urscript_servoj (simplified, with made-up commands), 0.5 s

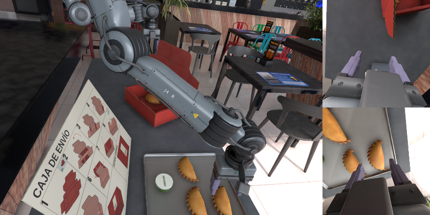R joints 7 23 53 50 -25 -67 -89, 308 -674 72, 6 -4 -100, 84 -54 7, 66. L joints 11 -9 -3 89 -20 -100 -79, 488 126 217, 1 -8 -100, -97 24 -3, 74. Torso joints 671. Base. Camera -92 -827 566, 51 67 -55, 84 -53 12
right: servoj([0.1296, 0.4048, 0.9170, 0.8713, -0.4334, -1.1742, -1.5540])
right: rq_move(75)
left: servoj([0.1883, -0.1511, -0.0518, 1.5474, -0.3566, -1.7429, -1.3848])
left: rq_move(55)
set_torso([0.671])
set_base([0.000, 0.000, 0.0000])

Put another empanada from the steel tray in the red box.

right: servoj([0.2227, 0.5036, 0.8139, 0.5320, -0.3296, -0.9622, -1.6227])
set_base([0.000, 0.000, -0.0001])
